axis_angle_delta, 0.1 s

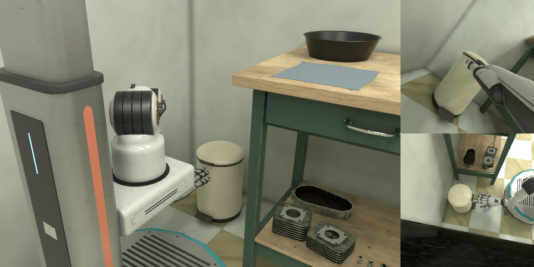R 562 214 217, 57 0 -82, 82 1 57, 40, tips 79 147 106, 38 200 142, 6 218 145, -25 206 138, -56 173 123. Camera -558 -648 1173, 75 53 -40, 58 -82 0

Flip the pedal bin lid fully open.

position: 1.6 -0.2 1.6; rotation: 0.18 -0.97 -0.16 0.3; gripper: 4.1; thumb: 0.1 0.0 0.0; index: 0.1 0.4 -0.6; middle: 0.0 0.0 0.0; ring: 0.0 0.0 0.0; little: -0.1 0.3 -0.3
